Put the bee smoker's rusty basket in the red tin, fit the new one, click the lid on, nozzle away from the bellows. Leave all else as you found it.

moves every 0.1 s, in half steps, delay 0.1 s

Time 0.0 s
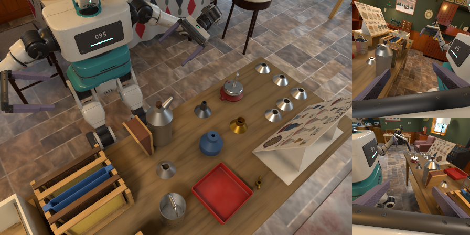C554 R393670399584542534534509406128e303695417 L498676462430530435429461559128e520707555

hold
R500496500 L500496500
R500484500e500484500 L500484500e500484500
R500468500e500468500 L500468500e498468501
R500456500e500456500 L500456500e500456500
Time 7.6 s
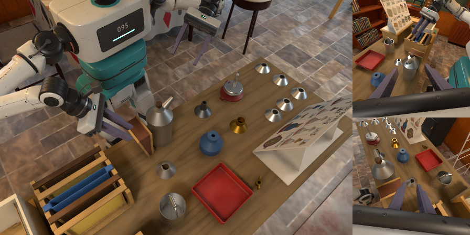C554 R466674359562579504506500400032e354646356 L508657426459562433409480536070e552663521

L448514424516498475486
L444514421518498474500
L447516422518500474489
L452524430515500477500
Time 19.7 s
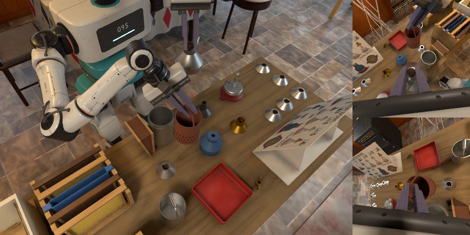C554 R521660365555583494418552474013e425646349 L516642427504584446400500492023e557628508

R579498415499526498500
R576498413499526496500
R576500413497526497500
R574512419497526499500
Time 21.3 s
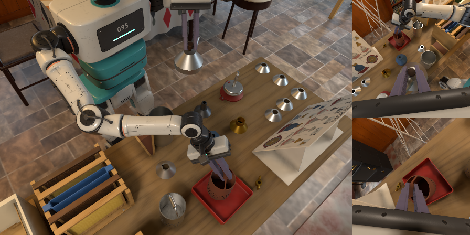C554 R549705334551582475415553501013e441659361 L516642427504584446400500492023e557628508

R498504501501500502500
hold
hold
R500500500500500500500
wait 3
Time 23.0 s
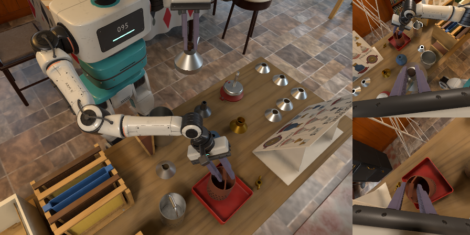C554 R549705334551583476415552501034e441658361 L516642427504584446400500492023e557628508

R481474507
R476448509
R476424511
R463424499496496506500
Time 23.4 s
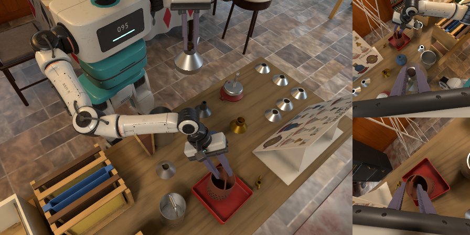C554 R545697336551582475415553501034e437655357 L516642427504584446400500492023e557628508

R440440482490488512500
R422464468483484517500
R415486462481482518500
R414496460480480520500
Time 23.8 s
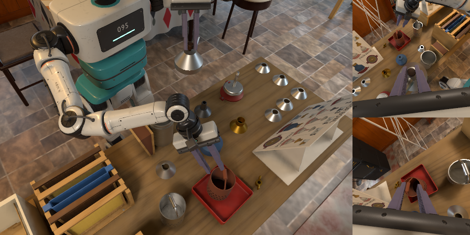C554 R529685331545584470411543486034e427651351 L516642427504584446400500492023e557628508

R414500458480478520500
R414498458480480520500
R414500458480480520500
R419504460480482520500
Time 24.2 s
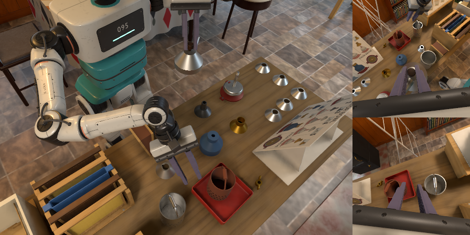C554 R510685321538585463409525466034e413649346 L516642427504584446400500492023e557628508

R426514464481484518500
R448522475488488513500
R477530490
R497524497
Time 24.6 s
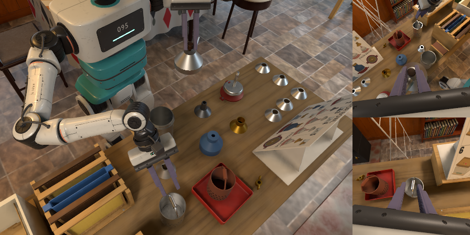C554 R499689316533585458411513456034e403650344 L516642427504584446400500492023e557628508

hold
R500502500
hold
hold
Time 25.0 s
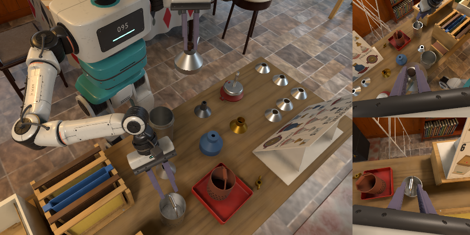C554 R499691316533585458411513457034e403650344 L516642427504584446400500492023e557628508

R501510497
R506524493499502498500
R509538490
R512546487502502499500
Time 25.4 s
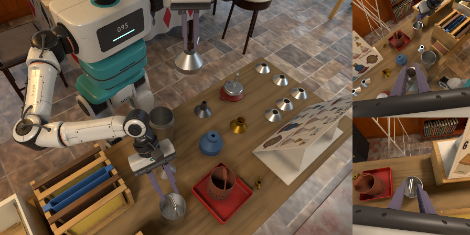C554 R500695314533584458411514457034e404653345 L516642427504584446400500492023e557628508

R511544485502502499500
R511536485
R510530488
R508524488
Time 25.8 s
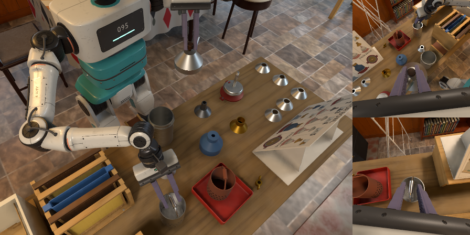C554 R503704311533585459410515458034e406656346 L516642427504584446400500492023e557628508

R508516493
R503508497
hold
R498498501500500500466
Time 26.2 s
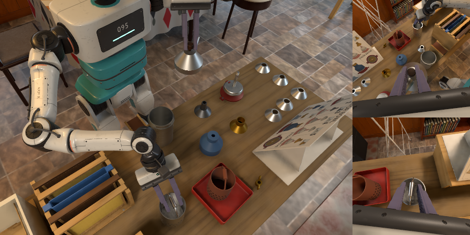C554 R503706310533585458410515458034e407657346 L516642427504584446400500492023e557628508

hold
hold
R500500500
hold
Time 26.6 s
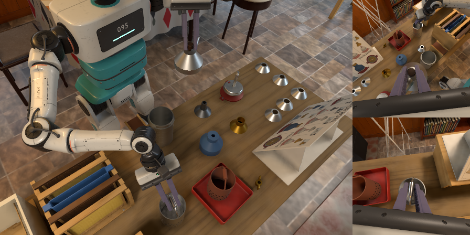C554 R503706310533585458410515458013e407657346 L516642427504584446400500492023e557628508

hold
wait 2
R502478499
R502452499500498500500
R503424501499490498500
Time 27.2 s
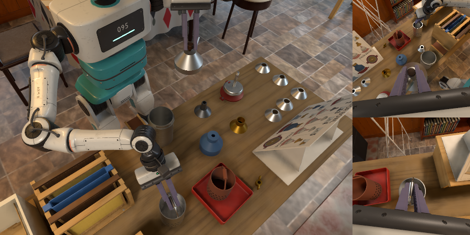C554 R503701310533585459410514458013e407655346 L516642427504584446400500492023e557628508

R501406502499484498500
R501396502500482500500
R503394503500480500500
R504396505500478500500
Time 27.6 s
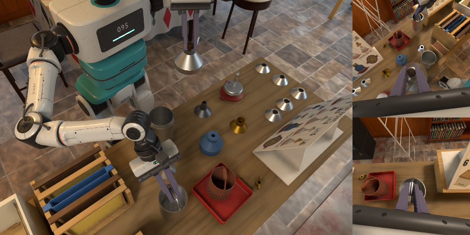C554 R504680311539585464417515446013e407646344 L516642427504584446400500492023e557628508

R500400513500476500500
R496412536500472500500
R493430560499468498500
R491458583499466498500
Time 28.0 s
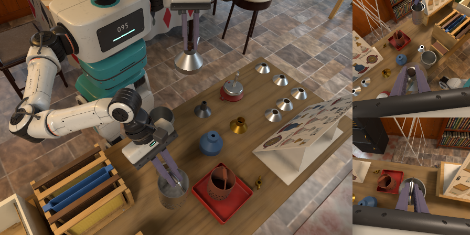C554 R503661318546585472430515430013e406639344 L516642427504584446400500492023e557628508

R487482597500464500500
R486498604501464502500
R486500606501464502500e477504496
R485502608503464501500e480504499
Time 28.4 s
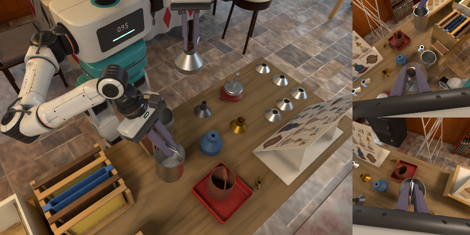C554 R500658340551584485452514413013e401639343 L516642427504584446400500492023e557628508

R485502608502464499500e489504500
R486502604502466499500
R486502593501470502500
R488502571501476502500
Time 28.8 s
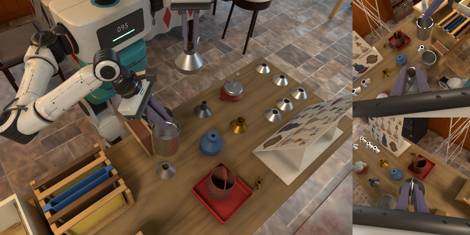C554 R497658364553585499477514404013e400640343 L516642427504584446400500492023e557628508

R494500547502484499500
R498500522
hold
hold
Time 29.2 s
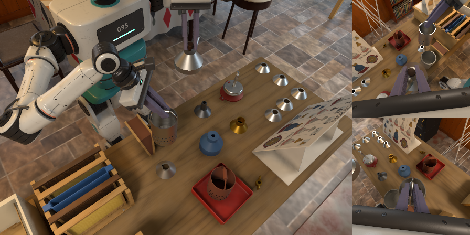C554 R496658369554584503482515403013e400640343 L516642427504584446400500492023e557628508

hold
R497500525
R492500552
R487498580
R485498596
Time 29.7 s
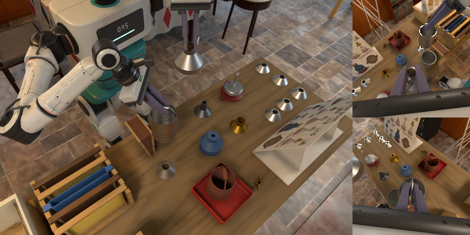C554 R495658376554584502481515403013e403639344 L516642427504584446400500492023e557628508

R487502595501498502500
R489510579
R493524550
R496536523
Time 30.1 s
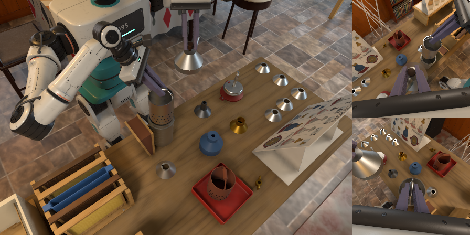C554 R492661396553585503482514403013e410638345 L516642427504584446400500492023e557628508

R498536507
R498530501
R500528500
R500532500
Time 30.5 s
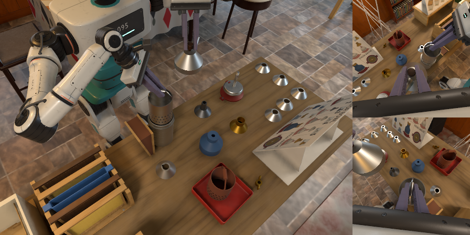C554 R492668397553585503482515403013e409642344 L516642427504584446400500492023e557628508

R499550498
R499568498
R500580500
R499586503
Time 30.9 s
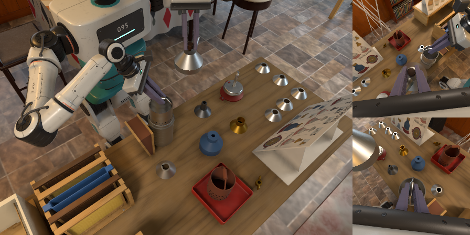C554 R492680396553585503482515403013e406650345 L516642427504584446400500492023e557628508

R498586501e476542505
R498580501e479536506
R498564501
R500546500
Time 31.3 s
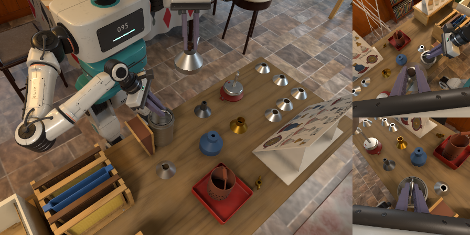C554 R492698397553585503482515403013e401659346 L516642427504584446400500492023e557628508

R500530500
R498520501
R498510501
R500504500
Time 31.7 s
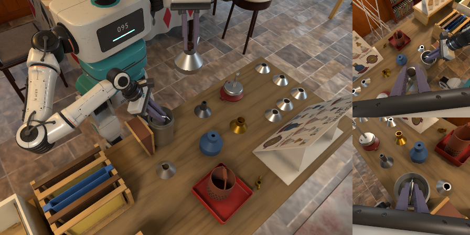C554 R492705397553585503482515403013e400662347 L516642427504584446400500492023e557628508

hold
hold
R499502498500500500517
hold
hold
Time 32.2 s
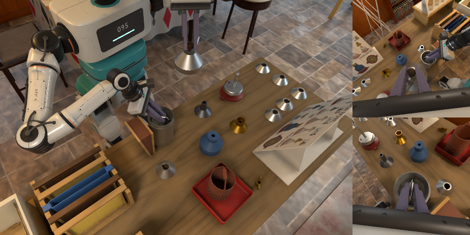C554 R492705396553585503482515403025e400661347 L516642427504584446400500492023e557628508

R500502500
R498496501 L499502498
R489482500 L496512495500506500500
R480462499 L489528489500514500500
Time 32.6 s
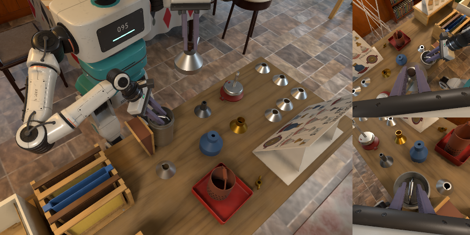C554 R490702396553585503482515403030e399661346 L515644426503584445400500495023e557629507

R476438498 L483544483500520500500
R476420494 L480556480500526500500
R470422473500500500500 L476562477500530500500
R463436448 L476564477500532500500
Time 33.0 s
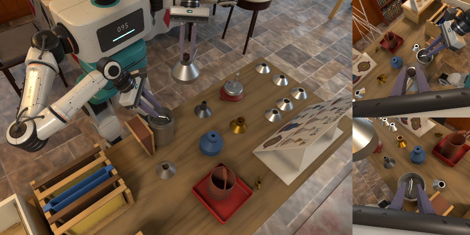C554 R485688394553585503482514403030e395652344 L511655422493584446401500512023e557637507

R457454426500502500500 L476560477500530500500
R454468417e400470512 L480552480500526500500
R453474415e398472519 L486538486500518500500
R456476416 L490524491500512500500
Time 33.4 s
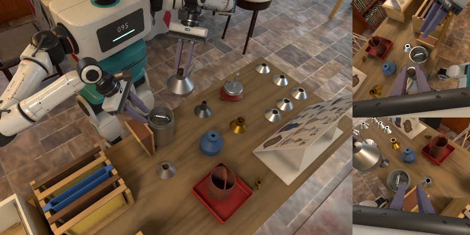C554 R475680376553584502481515403030e374646347 L507667417483584448405500531023e557646506

R458478422500502500500 L494512496
R462480429
R471486447
R480492465
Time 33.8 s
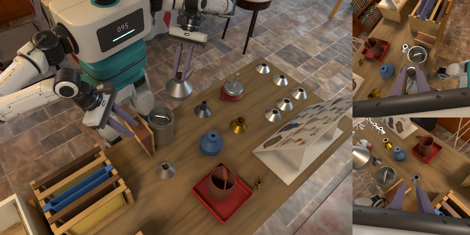C554 R467675361554584502481515403030e360643352 L506668417481584449406500534023e557647506

R491496482
hold
hold
hold
L486500480
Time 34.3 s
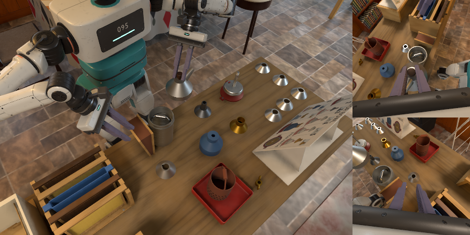C554 R466675359553584502480515403030e359642352 L506668417482584449406500534023e557647506

L469504458
L452506435
L442508421
L441510424
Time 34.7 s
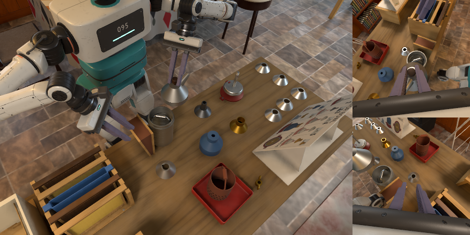C554 R466675359553585502480514403030e359642352 L499670406482584449406500534023e555646488

L449516434
L467528457
L484538480
L496538495
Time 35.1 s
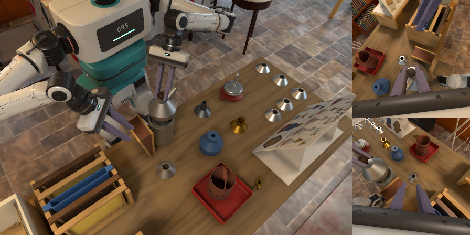C554 R466675359553585502480514403030e359642352 L489676394482584449406500533023e551648477

L500530500
L500524500
L500522500
L500522500
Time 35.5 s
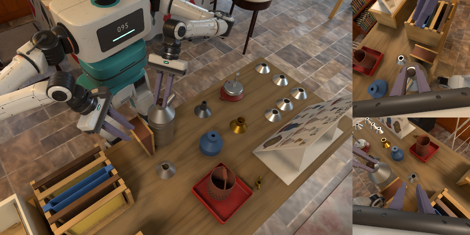C554 R466675359553584502480514403030e359642352 L489681394482584449406500534023e551652478

L500522500
L501522502
L501530502
L503530501
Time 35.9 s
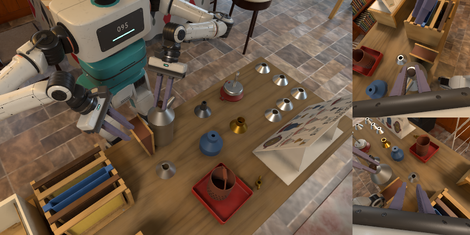C554 R466675360554584502480514403030e359642352 L489683394481583447406500534023e551653480

hold
hold
L503518501
L502506499
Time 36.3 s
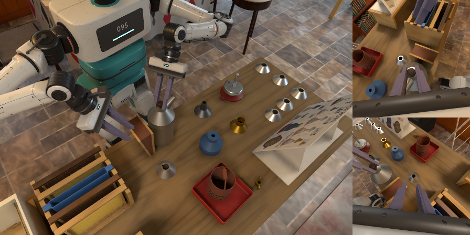C554 R466675359553584502480514403030e359642352 L489683394481583447406500534023e551654480

L502500499
L502496499
L502494499
hold
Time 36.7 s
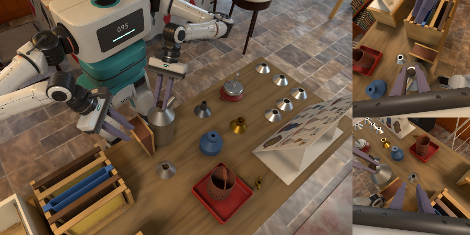C554 R466675359553584502480514403030e359643352 L489683393481584449406500534023e551653478

hold
hold
L500500500500500500500
hold
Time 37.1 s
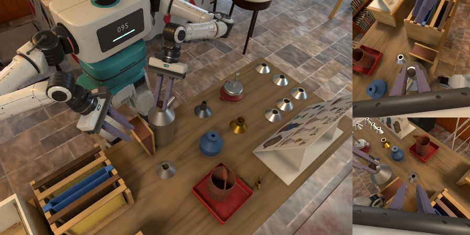C554 R466675359553584502480514403030e359642352 L489683393482584449406500534023e551652478

hold
hold
L498500501500500500515
hold
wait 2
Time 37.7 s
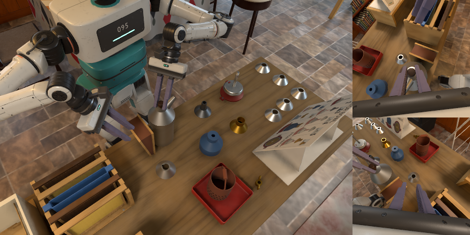C554 R466675359553584502480514403030e359642352 L489683393482584449406500534038e551653478

hold
hold
L501494504
L505478513
L508460522
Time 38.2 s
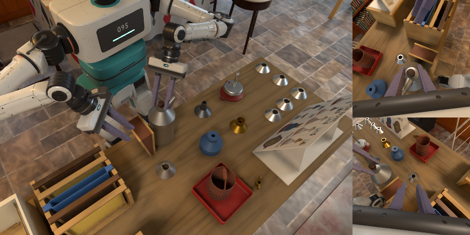C554 R466675359553584502480515403030e359642352 L489682394482584449406500534038e551651479

L511444530
L513430534
L513422534
L512422532
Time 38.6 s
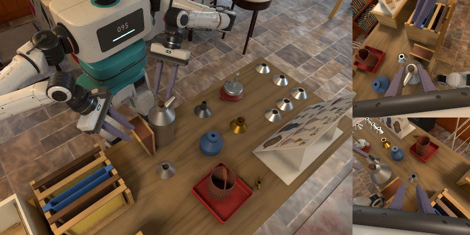C554 R466675359553584502480515403030e359642352 L492669401482584449406500534038e553643482

L511430530
L509442524
L506460517
L504476509
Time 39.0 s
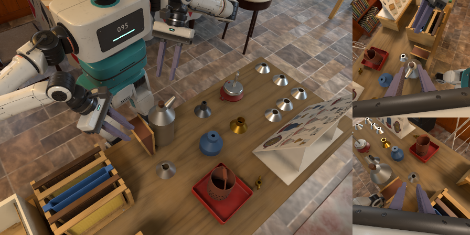C554 R466675359553584502480514403030e359642352 L494654407482584449406500534038e554636484

L501490504
hold
hold
hold
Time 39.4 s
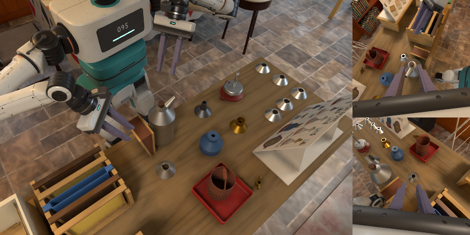C554 R466675359553584502480514403030e359642352 L494652408482584449406500534038e554635484

L500500500
hold
hold
hold
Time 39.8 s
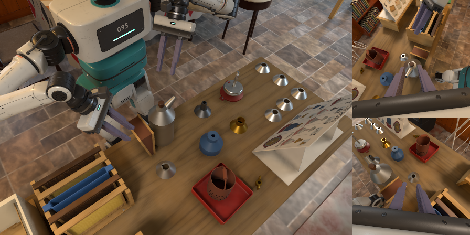C554 R466675359553584502480514403030e359642352 L494652408482584449406500534038e554635484

hold
hold
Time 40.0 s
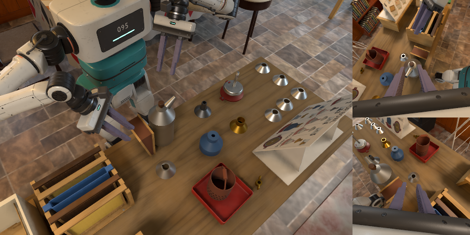C554 R466675359553584502480514403030e359642352 L494652408482584449406500534038e554635484

hold
hold
hold
hold
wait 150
done
